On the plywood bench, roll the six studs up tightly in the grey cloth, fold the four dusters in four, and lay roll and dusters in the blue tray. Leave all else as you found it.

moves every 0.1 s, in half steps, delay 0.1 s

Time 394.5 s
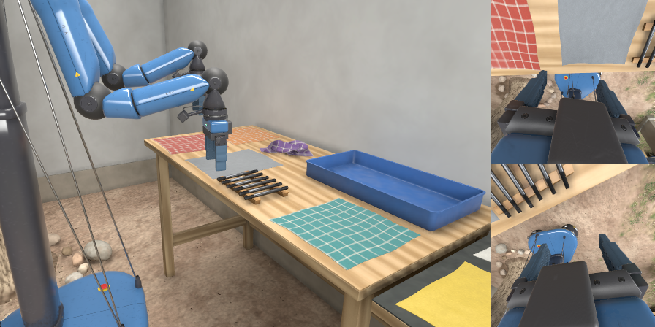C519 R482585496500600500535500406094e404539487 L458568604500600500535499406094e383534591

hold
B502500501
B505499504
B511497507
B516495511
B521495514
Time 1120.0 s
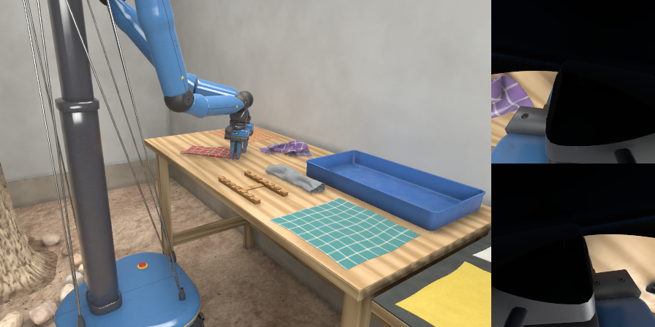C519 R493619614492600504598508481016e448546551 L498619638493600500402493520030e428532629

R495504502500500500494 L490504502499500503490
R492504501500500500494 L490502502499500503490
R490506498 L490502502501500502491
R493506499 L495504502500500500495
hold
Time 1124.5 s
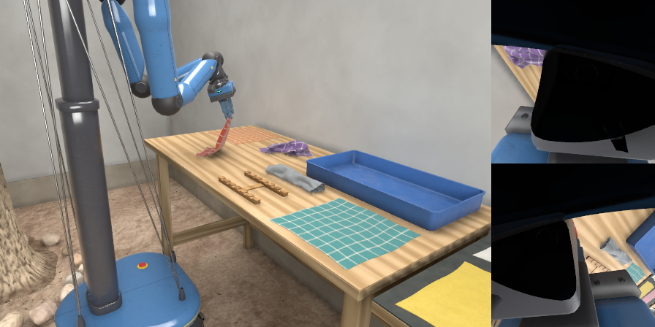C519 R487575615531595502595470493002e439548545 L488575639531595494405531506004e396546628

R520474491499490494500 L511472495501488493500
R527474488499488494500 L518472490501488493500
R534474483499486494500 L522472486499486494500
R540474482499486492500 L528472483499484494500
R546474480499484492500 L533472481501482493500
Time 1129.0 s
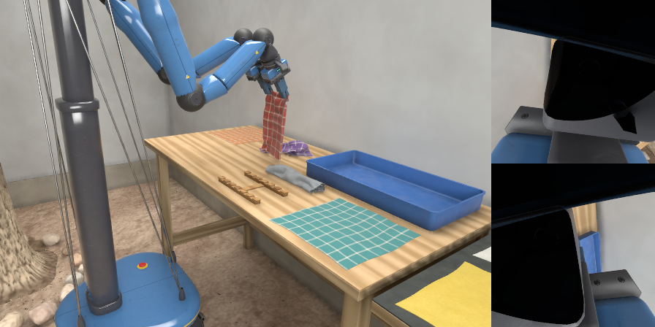C519 R541550594540586530574450545002e459544546 L527549614545586523428550453004e429531614

hold
hold
R501504497 L498504501
R501508497 L498510501
R498512496 L496514502
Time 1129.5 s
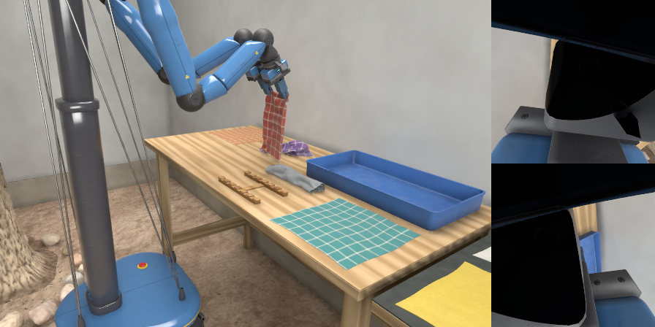C519 R541550594540586530574450545002e459545546 L527550614545586523428550453004e429531614

R498514496 L494514501
R497516497 L493516499
R496518495 L493516499
R496518495 L493518499
R495516493 L492516497
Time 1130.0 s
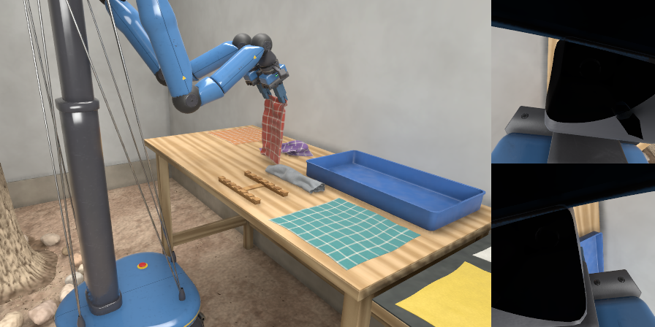C519 R540555593540586530574450545002e456546544 L526554613545586523428550453004e427532614

R495514493 L492514497
R495512493 L492512497
R493510494 L489510496
R493508494 L489508496
R492506492 L489506496
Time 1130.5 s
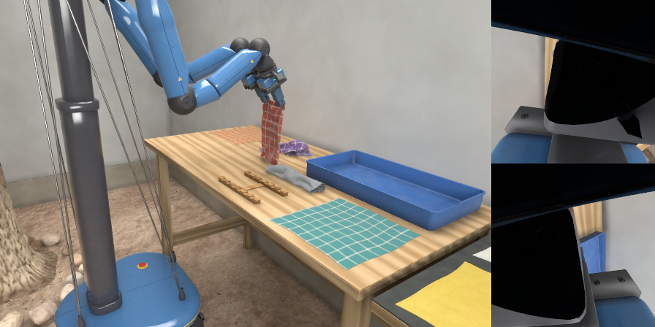C519 R538558592540586530574450545002e452547543 L524558612545586523428550453004e424534613

R492506491 L489506494
R490506491 L486506493
R489504490 L486506493
R487504490 L486506493
R487506490 L483506492
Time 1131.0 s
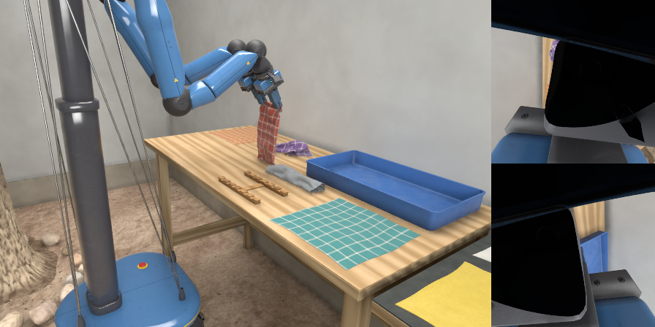C519 R534559590540586530574450545002e449547541 L521559610545586524428550453004e422536613

R487506490 L483506492
R486508489 L483508492
R488508488 L483508492
R486510489 L483510490
R486512489498500501500 L483514490
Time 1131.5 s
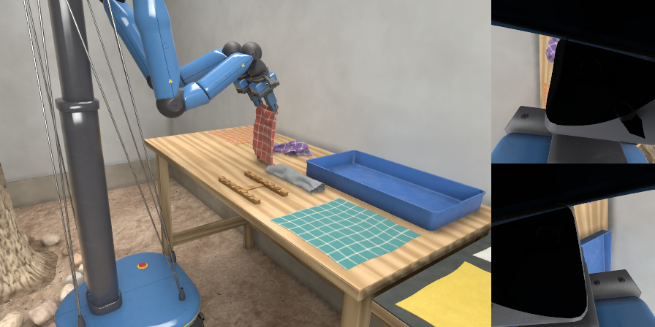C519 R530561587540586531574450546002e444548538 L517561608545586523428550453004e418537613

R484514488 L481516491
R483518486 L480516489501500502500
R481518486 L477518488499498503500
R481518486498500501500 L477520488499498503500
R480522485 L477522488
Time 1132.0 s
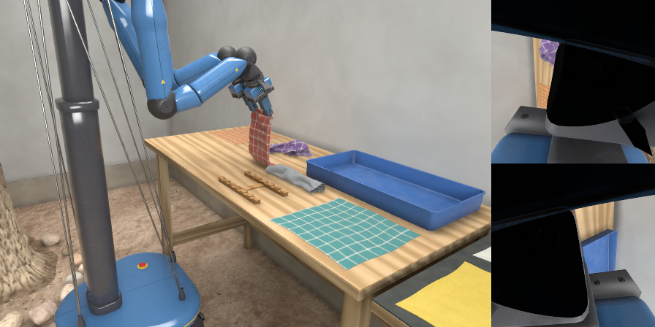C519 R525566584539587530574451546002e438549535 L512565604544587523427549452004e414540612

R480524485 L477524486499500503500
R480522485499502503500 L477524486
R478524485 L477524488
R478524485498500501500 L477524488499500503500
R480524485498500501500 L477524486
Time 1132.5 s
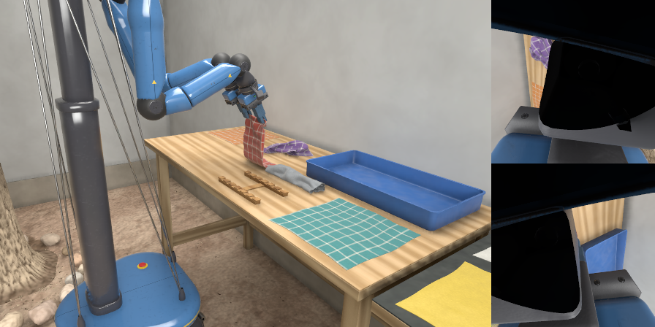C519 R519572580538588529575453546002e431549532 L506572601543588522426548452004e409542612

R479524483 L477526486499498503500
R478526485498500501500 L477526486499498503500
R480526485498500501500 L477524486499500503500
R481524486499500503500 L477524488499500503500
R481522486 L478524490
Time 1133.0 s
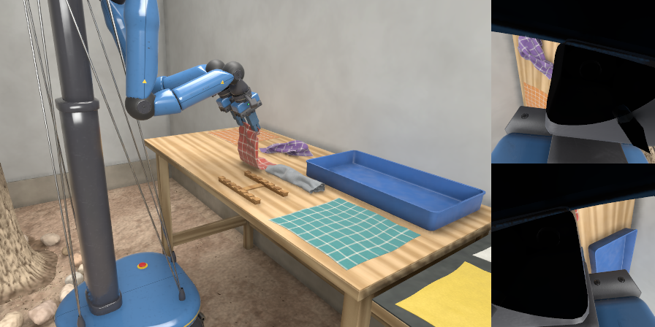C519 R513579576536589528576454547002e423548528 L500578597541589521425546452004e404544613

R483522486498500501500 L480524489499500503500
R484522488496500502500 L480522489
R484522488 L483522490499500503500
R484520489 L483520492
R487518490498502501500 L487514495
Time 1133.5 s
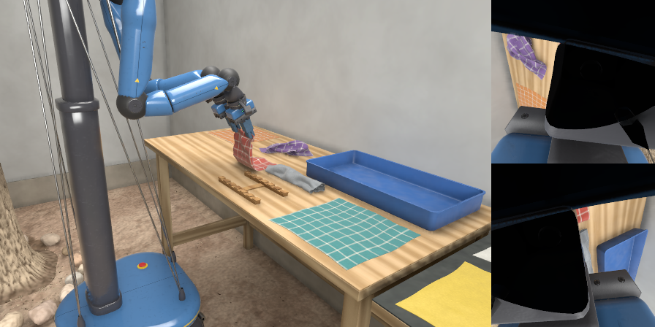C519 R508584573534590527576457548002e417547526 L495584594539590520425544451004e400545613

R489516490 L492508497
R495510493 L495506498501498502500
R499504498500500500500
hold
hold
L499500503
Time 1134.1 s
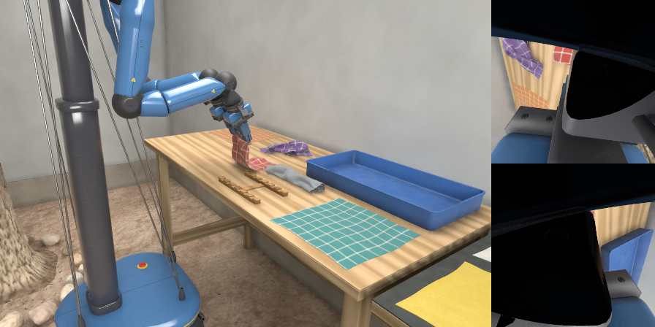C519 R506587572534590526577457548002e414546525 L494586593539590520425543451004e399545613

R505502502 L502502504
R509506505498500501500 L505508507499500503500
R512510508496500502500 L507512510
R516512511 L510514513500498504500
R517514514496502502500 L511516515500498504500
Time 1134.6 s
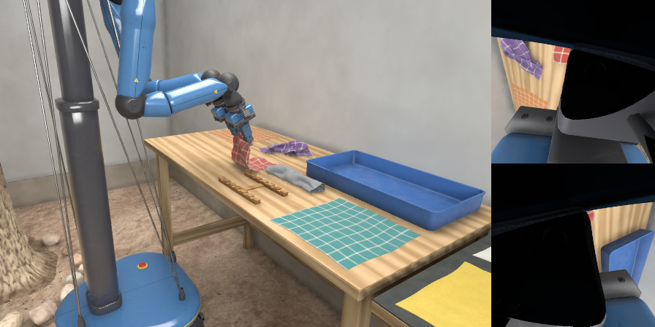C519 R508588573533591525577459549002e417547525 L495588594538591520424542451004e400545613

R520516515496502502500 L512518517500500504500
R519518514497500503500 L514518516500500504500
R519516514497500503500 L515518515498500505500
R518516512495500502500 L513520514
R518516512496500502500 L513520514500498504500
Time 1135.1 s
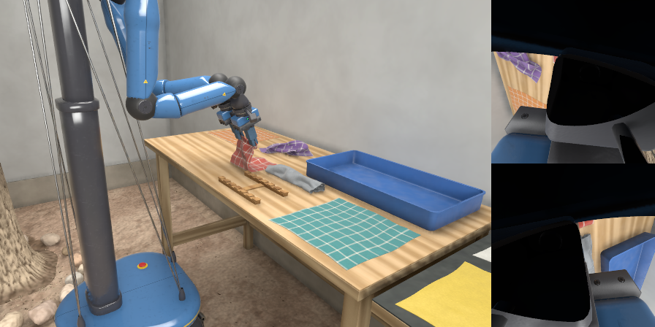C519 R513593577530593523578462550002e424548528 L499593598534592518422538450004e404544613

R517518510497502503500 L514518511498498505500
R517518510497502503500 L514518511
R517518510497500503500 L514518511497500503500
R517516510497500503500 L514518511498500505500
R517518508497500503500 L512518512498500505500
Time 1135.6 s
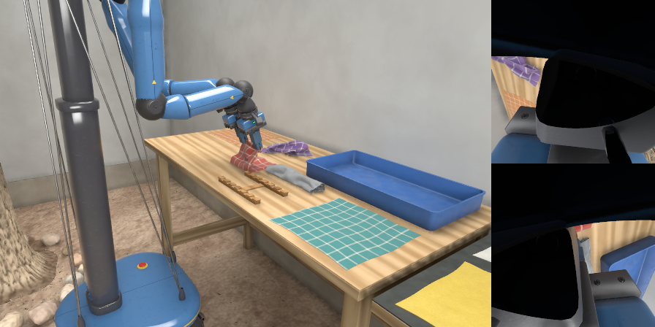C519 R517598580527594520580466550002e430549531 L504597601531594516421535449004e408542614

R517520508497500503500 L514520511498500505500
R517520508497500503500 L514520511
R517518508497500503500 L511518510498500505500
R514518507497500503500 L511518510
R514518507497502503500 L511518510497498503500
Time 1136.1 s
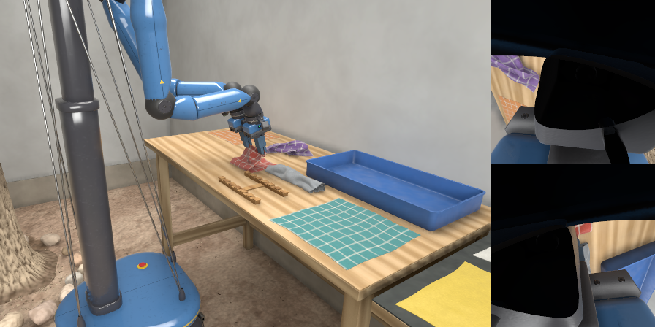C519 R521603583523596518581471551002e436549534 L508602603527595514420530449004e414540614

R514518507497502503500 L510518509498498505500
R514516507496500502500 L510516509498500505500
R513516505496500502500 L510516509
R513514505497500503500 L510516509497500503500
R511516506497500503500 L508516509498500505500
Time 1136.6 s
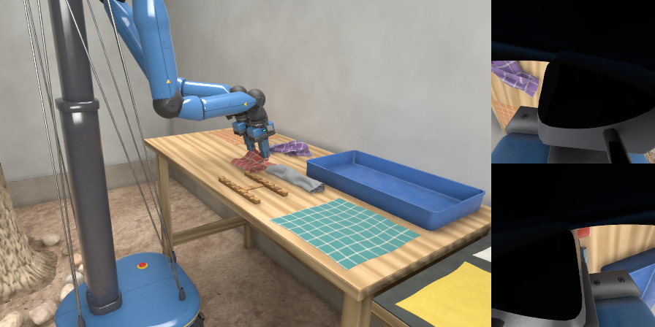C519 R524607585520597516582474552002e442548537 L511607606524596512419527448004e419537614

R511516506497500503500 L508514508
R511514506 L508514508499500503500
R511514504499502503500 L508516508497500503500
R511514504 L508514508
R511514504496500502500 L505514507499500503500
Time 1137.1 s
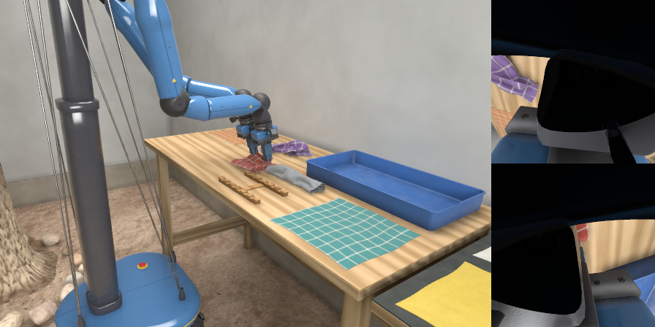C519 R527611587517597514582478552002e447548540 L514611607521597510418523448004e425534615

R508512503496500502500 L504512505500500504500
R508512503 L504512505
R508514503 L504514505499500503500
R506512504498500501500 L504512505
R505510502 L502510505
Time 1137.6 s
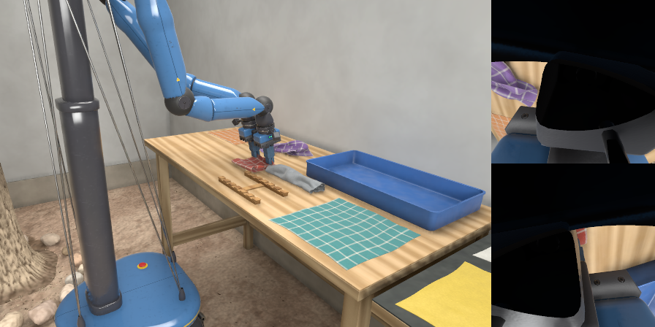C519 R529615588516598513583480553002e450547542 L516615608519598509418521447004e430530615

R505508502 L502508504
hold
hold
hold
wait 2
R502504499 L499504503
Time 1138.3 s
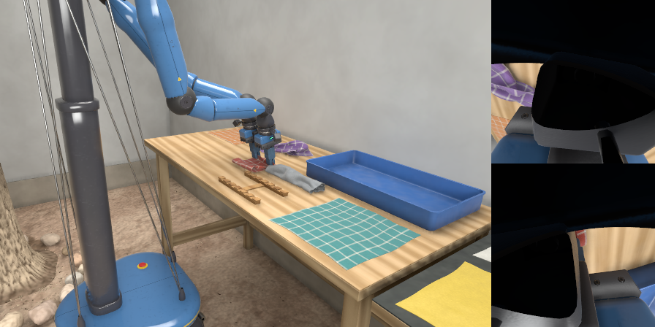C519 R530616589516598512582480553002e451547543 L516616609519598509418521447004e431529615

R500506500 L499506503
R500506500 L498506501
R501508497501500502510 L498506501501498502510
R502506499501500502506 L501504502501500502504
R504506500498502501517 L504500505500500500515
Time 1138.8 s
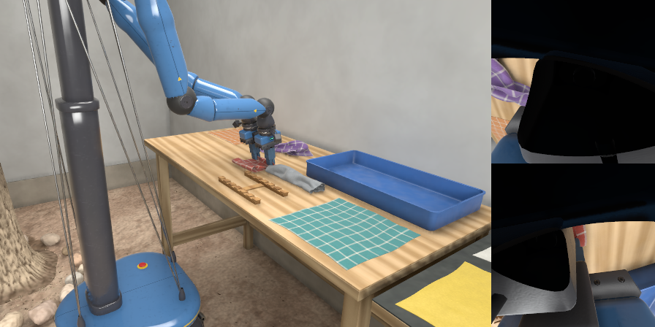C519 R530616589515598513583480553002e452547543 L516617609519598509418521447004e433528615

R508506503 L507500506
R510504507500500500530 L509500505498500501519
R512500508 L511498506
R511498506500500500531 L511496506501500502532
R509498505 L509496505
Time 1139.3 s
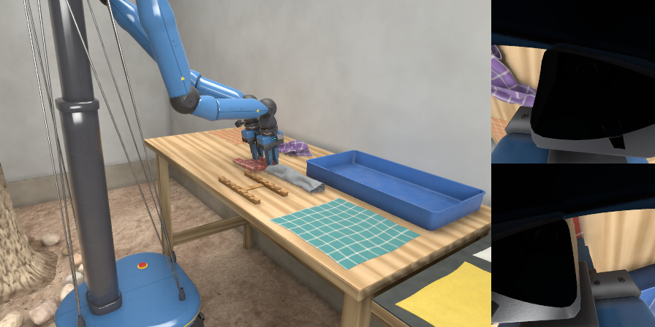C519 R532617590515598513583481553025e454546544 L518617611518598509418520447024e435526615

R507496506 L506498504
R504494505 L505494502
R503492503 L503490503
R503488503 L503488503
R503484503 L502486504
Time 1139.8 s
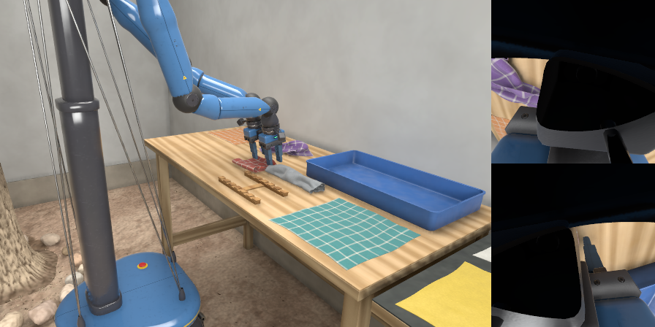C519 R534616591515598512583481553038e456545545 L520615612518598509417520447038e438524615

R503482501 L501484502
R503482501 L501482502
R500486500 L502484499
R500488500 L500490500
L500494500
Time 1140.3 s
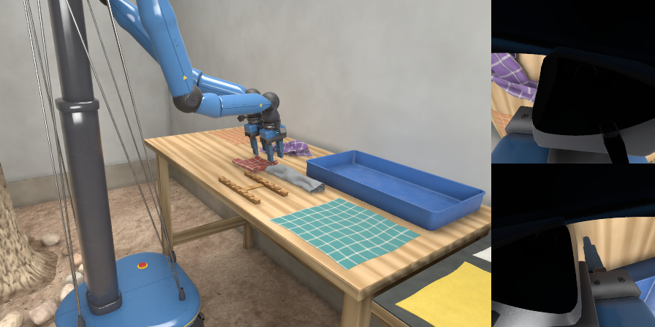C519 R534611591515598512583481553038e456545545 L520611612518598509417520447038e436526616

hold
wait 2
R500498500 L500498500
Re500508500 Le494512501
Re497514499 Le491522500
R498498501e497520499 Le489528500
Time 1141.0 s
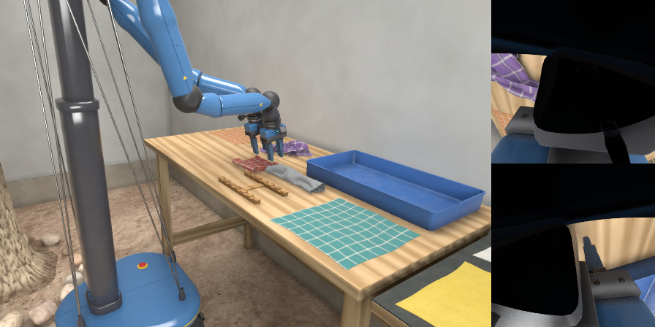C519 R535611591515598512583481553038e456546545 L521610612518598509417520447038e435527616

Re497522499 Le492530501
Re500528500 L500498500e489536500
Re500532500 Le489540500
Re500534500 Le492542501
Re503538501 Le492544501
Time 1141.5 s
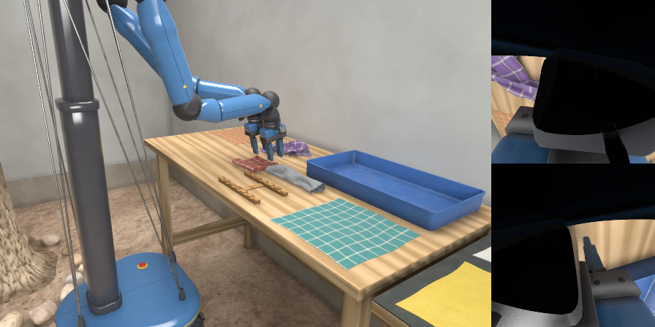C519 R534611591515598512583481553038e456553545 L521610612518598509417520447038e432536616

Re503540501 Le492546501
Re503540503 Le494546501
Re505540502 Le496544500
Re506540504 Le498542501
Re506538504 Le500542500
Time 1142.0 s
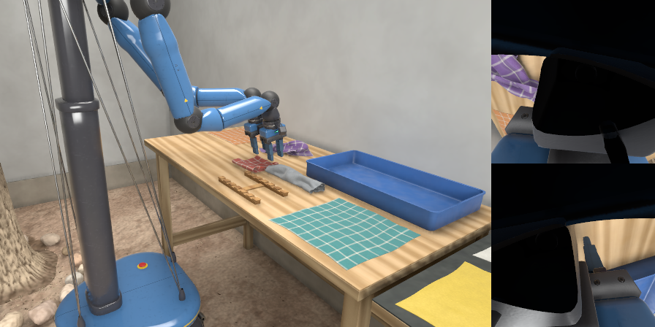C519 R534610591515598513583480553038e456564546 L521610612518598509417520447038e431549617

Re508538503 Le500540500
Re509538505 Le502540499
Re509536505 Le502536499
Re509532505 L500500500e502532499
Re509526505 Le502528499
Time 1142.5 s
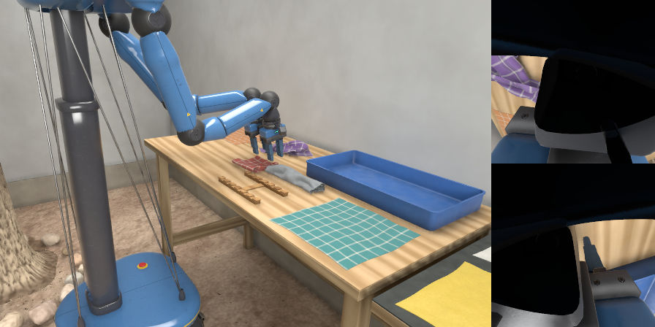C519 R534611591515598512583481553038e458575547 L520610612518598509417520447038e431560617

R500502500e506522504 L500502500e502524499
Re506518504 Le502518499
hold
Re503510501 Le500510500
hold
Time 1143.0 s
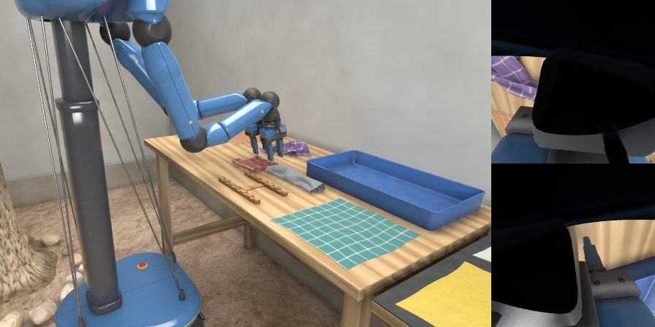C519 R534611591515598512583481553038e460580548 L521611612518598509417520447038e432565616

hold
hold
hold
R503494501 L499496503
R503486503500498500500 L498490505500502500500
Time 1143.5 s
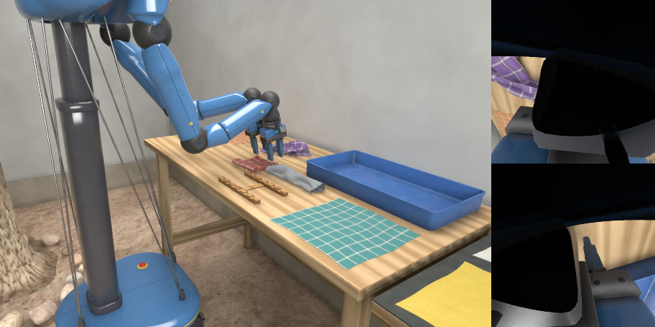C519 R534611591515598512583481553038e460581548 L521610612518598509417520447038e432566616

R506478504499496498500 L500484509502504499500
R508474503499494498500 L499482512502504499500
R509474505500494500500 L497482512500506500500
R512476508500494500500 L497484514501506502500
R512482508497492499500 L498486516501506502500
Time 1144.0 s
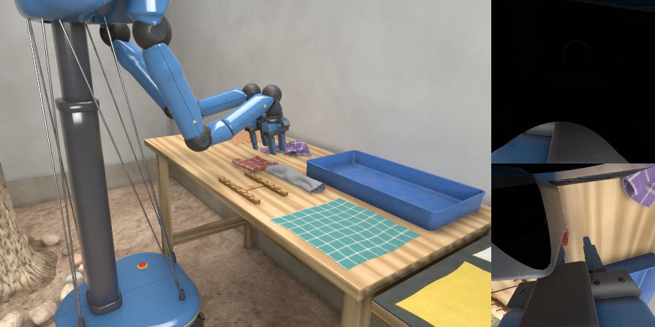C519 R537604593515598513580480556038e463580549 L520606615518598509415520451038e432566617

R513486510497492499500 L498490516501508502500
R514492511499492498500 L499496518503508501500
R513498514500492500500 L503498521503508501500
R516500521500490500500 L502500523501508502500
R518500527501488497500 L502502525499510503500
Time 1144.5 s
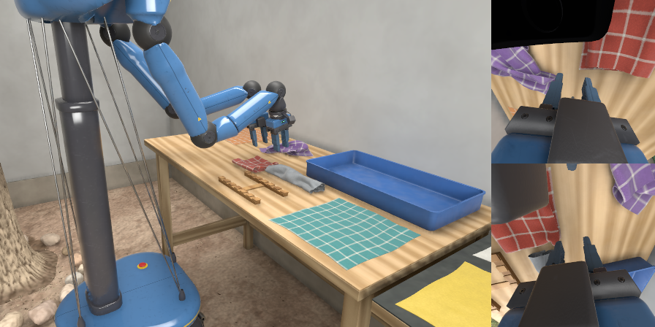C519 R540602596515598513575481563038e468577552 L520604620518598509411520458038e432566619

R520500531501488497500 L505504531500512504500
R520500535502486499500 L507502532501512506500
R521500539504484498500 L507502532501512506500
R520500541504484498500 L506504534498512505497
R522500545504484498500 L507502536498512505500
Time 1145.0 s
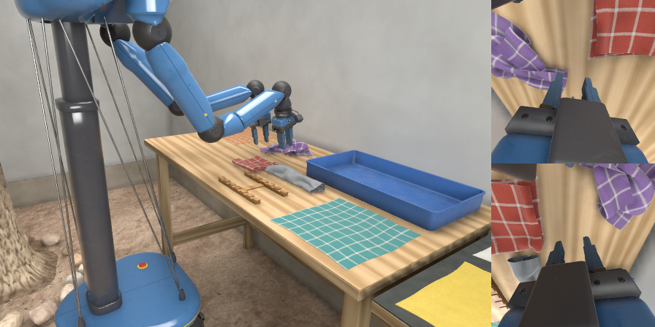C519 R546602606514598517566478572038e473574557 L522605629514599507406515468038e435564623

R522500545503484497500 L508502538499512507500
R522500545505484496500 L507504536499514507500
R521500548505484498500 L509504535498514505500
R520500546505484498500 L509504535499512507500
R519500544505486496500 L508502534499512507500
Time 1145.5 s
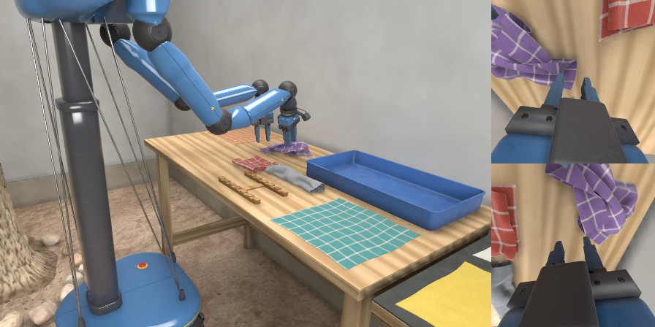C519 R552603619513597522553474581038e480568563 L524607639508600504402509480035e440559629

R518500542505486496500 L507504532498510505500
R518500542504486498500 L508504529498510505500
R517500538504488498500 L508502527498510505500
R514500533503490497500 L507504525497508503500
R510500528503492497500 L505504522499508503500
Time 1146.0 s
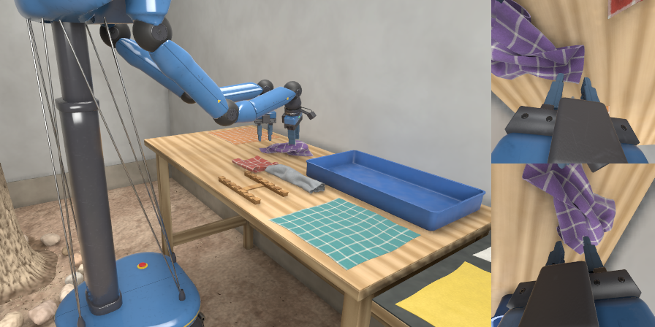C519 R557603630512596527542471586038e485561569 L526608647503600501401503490035e445553634

R508498523504492498500 L503502516499506503500
R505498511 L501500508
hold
L500498500
hold
R500500500
R500502504 L500502500
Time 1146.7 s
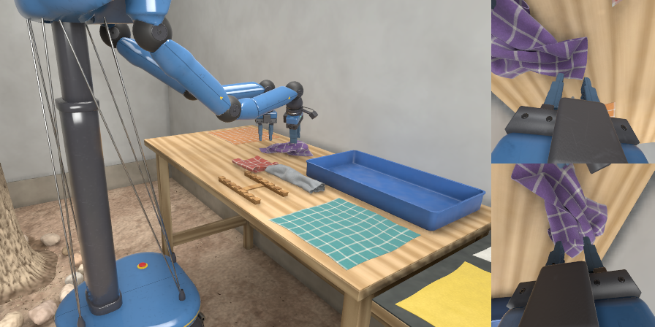C519 R559603634512595529538469587038e487558571 L527608650501600500400501493035e448549636

R501506506 L500506500
R501508508 L500508500
R502510510 L500508500
R501512508 L500510500
R501512508 L500512500
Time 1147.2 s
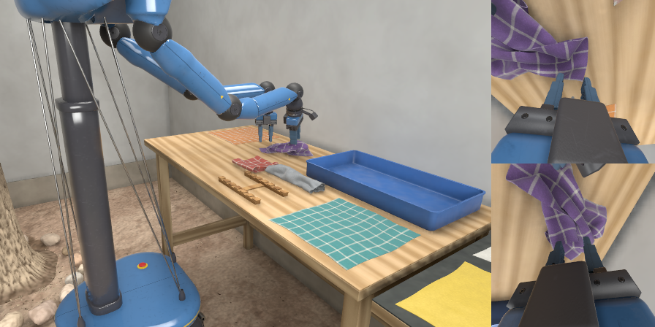C519 R559605635512595529538469587038e488557572 L527610650501600500400501493035e448549636

R501512508 L500512500
R502510505 L499512498
R502510504 L499512498
R501510502 L498514501
R500510500 L500512500
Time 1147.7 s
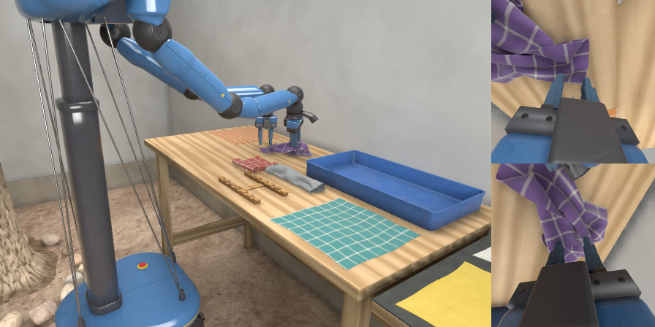C519 R560609637512595529538469587038e489556573 L527614650501600500400501493035e448549636

R500510500 L500512500
R498512501 L500510500
R498510501 L500510500
R501510502 L500508500
R501510502499500498497 L498508501
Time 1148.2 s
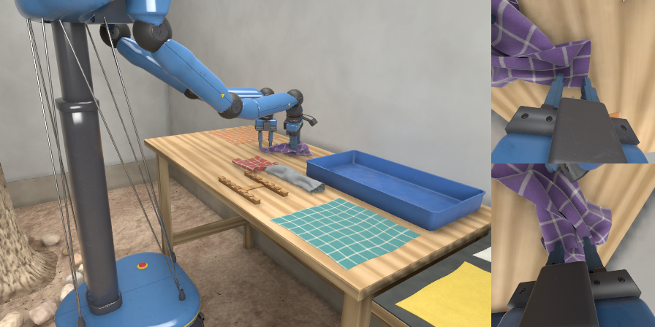C519 R560612638512595529538469587038e489556573 L527617650501600500400501493035e448548636

R500508500 L500506500
R500508500 L499506498
R500506500 L499504498
L498504501
R499502498 L498502501500502500497
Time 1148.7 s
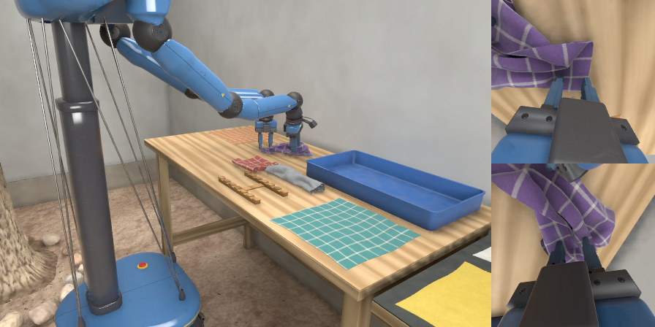C519 R560614638513595529538469587035e489555574 L527619650501600500400501493035e449548636

hold
hold
L500502500500500500496
hold
L500502500500500500503
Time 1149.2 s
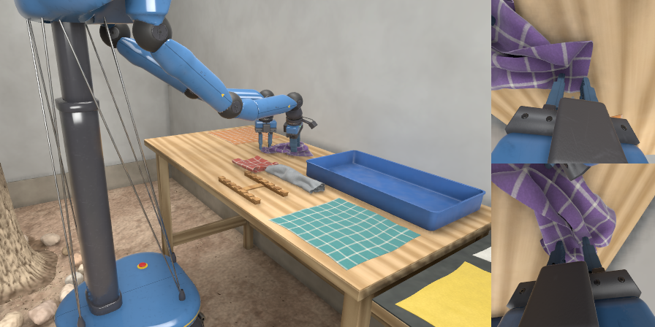C519 R560614638513595529538469587035e489556573 L527619650501600500400501494031e449548636

hold
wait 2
R498500501498500501500
R500500500495500502500
R500502500491500504500
R500502500489500505500
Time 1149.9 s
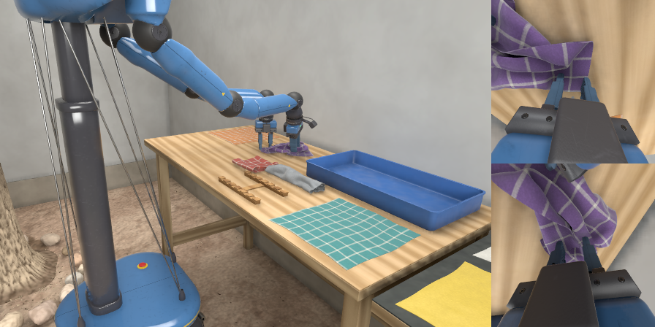C519 R560615638511596526538472588035e489554574 L527619650501600500400501494034e449548636

R500502500487500506500
R500502500487500506500
R500502500487500506500
R500500500489500505500
R500500500491500504500
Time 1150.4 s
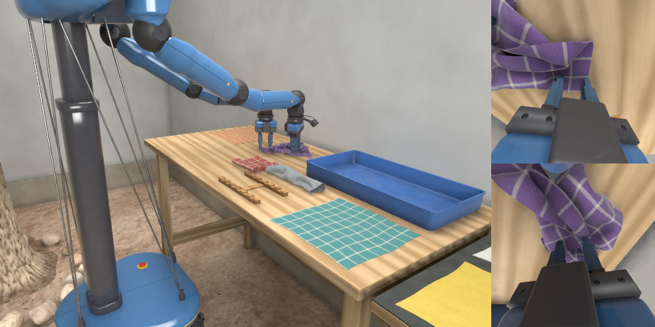C519 R560615638506599515539484591035e494545580 L527619650501600500400501494034e449548636

R499500498493500503500
hold
R500500500498500501500
hold
hold
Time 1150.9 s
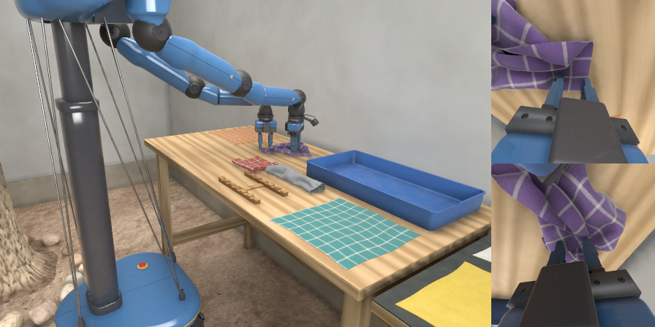C519 R560615638504599510540489591035e497537583 L527619650501600500400501494034e449548636

hold
R501500502502500499494
R502500504505500498490
R502500504505500498500
R500500504505500498490
